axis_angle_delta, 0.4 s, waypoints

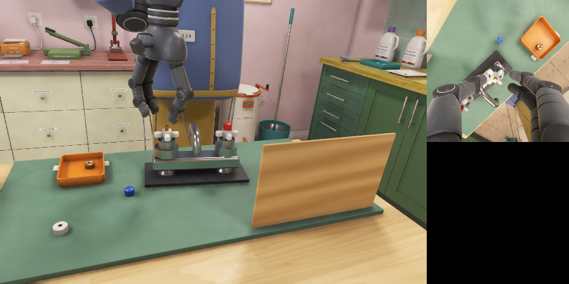R 706 -204 185, -1 -3 -100, -75 -67 3, 44, tips 0 -34 177, 15 32 178, -15 33 178. Base. Camera 1365 -271 410, -88 26 -41, 25 97 6

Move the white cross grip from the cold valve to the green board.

position: -0.9 0.9 -1.6; rotation: 0.10 0.99 -0.04 0.6; gripper: 4.4; thumb: 0.0 0.0 0.0; index: 0.0 0.0 0.0; middle: 0.0 -0.1 0.0
base: 0.0 0.0 0.0
